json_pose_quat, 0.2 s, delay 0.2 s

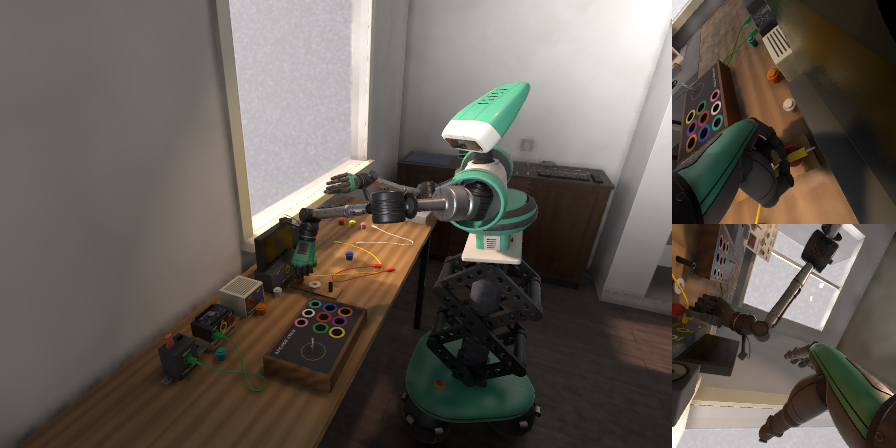R 593 160 279, 79 60 -14, -53 77 35, 96, tips 15 -12 123, 21 106 124, 4 106 125, -13 107 122, -28 104 102. L 577 403 39, 4 -24 -97, 11 -96 25, 0, tips 18 -38 106, 20 -53 108, 6 -45 64, -10 -43 56, -22 -42 52. Base. Camera -21 1359 746, 40 -82 -41, -90 -44 0
{"right": {"position": [0.593, 0.160, 0.279], "rotation": [0.575, -0.111, 0.746, 0.319], "gripper": 0.096, "thumb": [0.015, -0.012, 0.123], "index": [0.021, 0.106, 0.124], "middle": [0.004, 0.106, 0.125], "ring": [-0.013, 0.107, 0.122], "little": [-0.028, 0.104, 0.102]}, "left": {"position": [0.577, 0.403, 0.039], "rotation": [0.124, 0.990, 0.059, 0.014], "gripper": 0.000, "thumb": [0.018, -0.038, 0.106], "index": [0.020, -0.053, 0.108], "middle": [0.006, -0.045, 0.064], "ring": [-0.010, -0.043, 0.056], "little": [-0.022, -0.042, 0.052]}, "base": [0.000, 0.000, 0.000]}

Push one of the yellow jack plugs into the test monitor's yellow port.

{"left": {"position": [0.583, 0.403, 0.039], "rotation": [0.125, 0.990, 0.060, 0.015], "thumb": [0.018, -0.043, 0.104], "index": [0.019, -0.048, 0.105], "middle": [0.006, -0.045, 0.063], "little": [-0.021, -0.041, 0.051]}}
